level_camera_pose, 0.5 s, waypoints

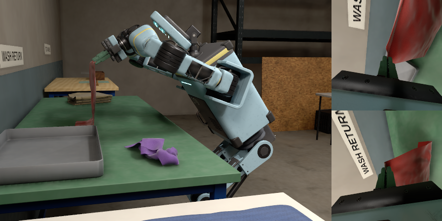R -355 25 1656, -82 54 -19, 53 84 12, 3. L -300 26 1429, -82 54 -18, 53 84 12, 3. Base. Camera 339, 0 17 99, 100 -1 0
R411506664418554481553584512003 L425507607418554482553584512003 B500500500

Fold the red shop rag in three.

R422516667429569484567572515001 L436516610430569484568572516003 B501500500
